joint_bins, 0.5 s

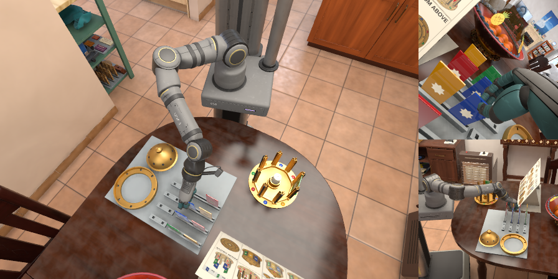R joints 55 78 73 100 -123 55 77, 596 -41 118, 7 -2 -100, 96 -27 7, 4, tips 13 34 102, 17 49 104, 4 51 104. Torso joints 581. Base. Camera 776 93 918, -48 -13 -87, -22 97 -2

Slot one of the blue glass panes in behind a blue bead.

128 131 128 127 125 128 128 42 128 122 130 128 130 130 128 129 129 128 128 128 128
